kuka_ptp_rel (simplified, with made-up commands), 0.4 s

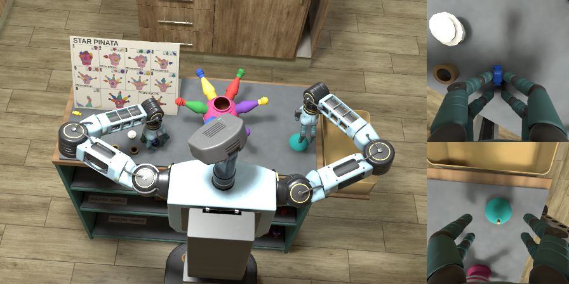R joints 127 69 -124 114 -79 86 36, 425 -306 985, 0 0 -100, -100 -8 0, 84, tips 19 -50 131, 19 50 131, -19 49 131, -19 -50 131. L joints 109 70 -122 127 -93 75 4, 378 260 888, 0 0 -100, 62 -78 0, 15, tips 19 15 131, 19 -16 131, -19 -14 131, -19 13 130. Torso joints 677. Base. Camera -635 45 2566, 53 -1 -85, 5 -100 4

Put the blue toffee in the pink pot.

L: PTP_REL {A1 0.63, A2 0.30, A3 0.45, A4 0.23, A5 0.69, A6 0.81, A7 -0.19}
L: GRIP(0.0)
L: SET_thumb({thumb_x 0.9, thumb_y -6.5, thumb_z -2.1})
L: SET_index({index_x 0.0, index_y 10.2, index_z -3.3})
L: SET_middle({middle_x 0.0, middle_y 6.8, middle_z -3.4})
L: SET_ring({ring_x 0.0, ring_y -8.8, ring_z -3.6})
